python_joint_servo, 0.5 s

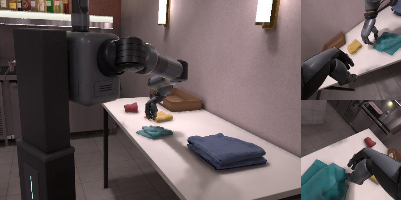R joints 74 17 -86 62 97 -42 -26, 605 104 874, -2 -10 -99, 21 97 -10, 22, tips 17 28 124, 25 66 125, 6 66 125, -14 66 121. L joints -7 62 -5 131 47 -65 24, 492 309 991, 0 0 -100, -97 25 0, 26, tips 17 -26 124, 25 -68 125, 6 -68 125, -14 -68 121. Torso joints 729. Base. Camera -557 -853 1367, 74 62 -25, 65 -76 4
right.servo_j([1.299, 0.302, -1.501, 1.082, 1.689, -0.733, -0.450])
right.gripper.move(0.022)
right.move_thumb(0.017, 0.028, 0.124)
right.move_index(0.025, 0.066, 0.125)
right.move_middle(0.006, 0.066, 0.125)
right.move_ring(-0.014, 0.066, 0.121)
left.servo_j([-0.119, 1.088, -0.092, 2.278, 0.821, -1.127, 0.413])
left.gripper.move(0.026)
left.move_thumb(0.017, -0.026, 0.124)
left.move_index(0.025, -0.068, 0.125)
left.move_middle(0.006, -0.068, 0.125)
left.move_ring(-0.014, -0.068, 0.121)
torso.move(0.729)
base.move(0.000, 0.000, 0.000)

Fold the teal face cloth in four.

right.servo_j([1.215, 0.555, -1.373, 1.361, 1.844, -0.729, -0.748])
left.servo_j([-0.119, 1.090, -0.087, 2.278, 0.827, -1.128, 0.410])
left.gripper.move(0.025)
torso.move(0.728)
